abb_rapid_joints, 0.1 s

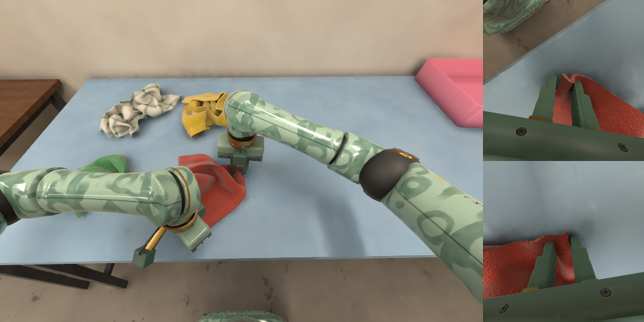R joints 73 8 -71 80 100 -117 -71, 513 6 15, 1 6 -100, -7 -100 -6, 20. L joints 70 34 -85 134 105 -127 97, 330 118 15, 5 6 -100, 69 72 8, 19. Torso joints 257. Base. Head 0 52. Camera 175 0 485, 62 0 -79, 0 -100 0
T_ROB_R: MoveAbsJ [72.9,7.7,-70.8,80.2,99.7,-117.0,-71.2], vmax, fine, tool0;
T_ROB_R: g_MoveTo 20.2;
T_ROB_L: MoveAbsJ [70.3,34.5,-85.5,133.9,104.6,-126.8,97.3], vmax, fine, tool0;
T_ROB_L: g_MoveTo 19.4;
Set_torso [257.3];
Set_base [0.0,0.0,0.0];
Set_head [-0.1,51.9];

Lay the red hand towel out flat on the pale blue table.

T_ROB_R: MoveAbsJ [72.9,7.0,-70.9,79.3,99.4,-116.8,-71.5], vmax, fine, tool0;
T_ROB_R: g_MoveTo 14.3;
T_ROB_L: MoveAbsJ [70.2,34.8,-85.1,133.6,104.5,-126.6,96.4], vmax, fine, tool0;
T_ROB_L: g_MoveTo 14.5;
Set_base [0.0,0.1,0.0];
Set_head [-0.2,51.8];
